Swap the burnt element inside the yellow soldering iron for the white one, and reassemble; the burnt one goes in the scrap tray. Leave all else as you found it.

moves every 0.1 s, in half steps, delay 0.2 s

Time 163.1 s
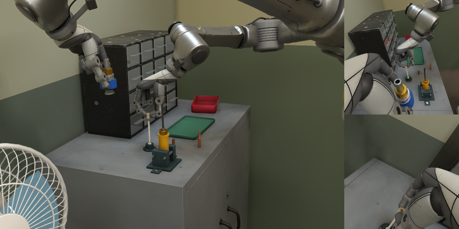C517 R480588536487598482408495538000t518538622i519561623m507548568r489547560e579539592 L463548476539592499497500400019t515473634i517426635m507451568r489453560e497483390

R503504501t499507498
R502512499t499507498
R504514498t499508497
R504516500t499508497
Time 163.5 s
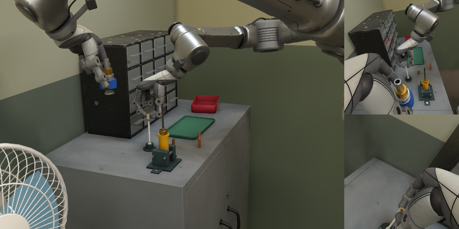C517 R480589536487598482408495538001t518538622i519561623m507548568r489547560e579539592 L463548476539592499497500400019t515473634i517426635m507451568r489453560e497483390

R504522500t499508497
R503530501t499507497
R503542501t499507498
R503550501t499507498e504536489
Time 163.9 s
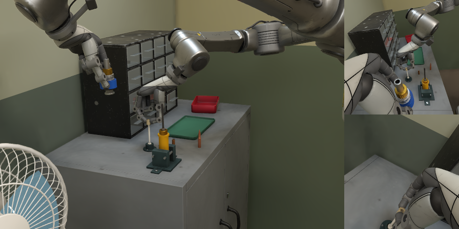C517 R480595536487598482408495538000t518538622i519561623m507548568r489547560e579542591 L463548476539592499497500400019t515473634i517426635m507451568r489453560e497483390

R503546501t499508498
R504538500t499508497
R504526500t499508497
R504518500t499508497
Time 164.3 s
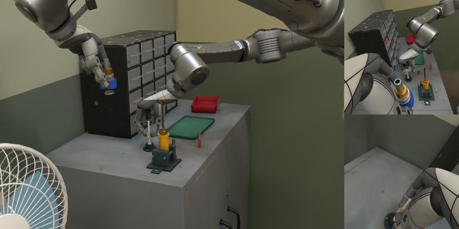C517 R480605536487598482408495538001t518538622i519561623m507548568r489547560e580548590 L463548476539592499497500400019t515473634i517426635m507451568r489453560e497483390

Rt499508497
R503500501t499508497
Rt499508497
Rt499507498
